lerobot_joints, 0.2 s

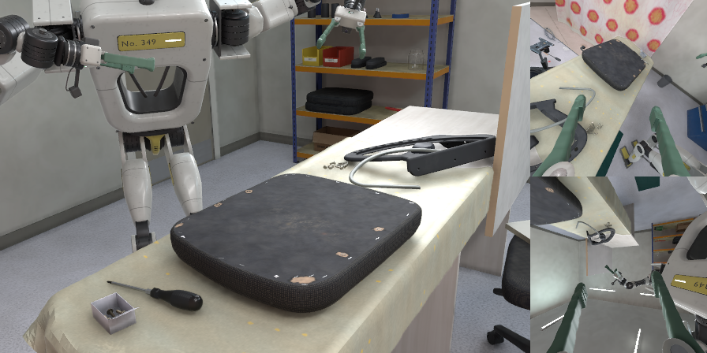R joints 91 42 -35 114 -65 37 -120, 464 -72 396, -25 93 -27, -94 -30 -14, 124. L joints 105 126 -59 118 -49 48 -90, 368 563 389, 61 -51 -60, -47 -85 25, 124. Torso joints 413. Camera 1885 -187 580, -90 28 -34, 31 95 -4
{"right_j1.pos": 91.1, "right_j2.pos": 42.3, "right_j3.pos": -35.0, "right_j4.pos": 113.9, "right_j5.pos": -64.8, "right_j6.pos": 37.3, "right_j7.pos": -120.2, "right_grip.pos": 100, "left_j1.pos": 104.7, "left_j2.pos": 126.4, "left_j3.pos": -59.3, "left_j4.pos": 117.8, "left_j5.pos": -49.4, "left_j6.pos": 47.7, "left_j7.pos": -89.5, "left_grip.pos": 100, "t1.pos": 413.1}

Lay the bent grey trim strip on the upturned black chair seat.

{"right_j1.pos": 91.1, "right_j2.pos": 42.3, "right_j3.pos": -35.0, "right_j4.pos": 113.8, "right_j5.pos": -64.8, "right_j6.pos": 37.3, "right_j7.pos": -120.2, "right_grip.pos": 100, "left_j1.pos": 103.7, "left_j2.pos": 125.6, "left_j3.pos": -61.0, "left_j4.pos": 117.2, "left_j5.pos": -49.2, "left_j6.pos": 45.5, "left_j7.pos": -88.2, "left_grip.pos": 68, "t1.pos": 413.1}
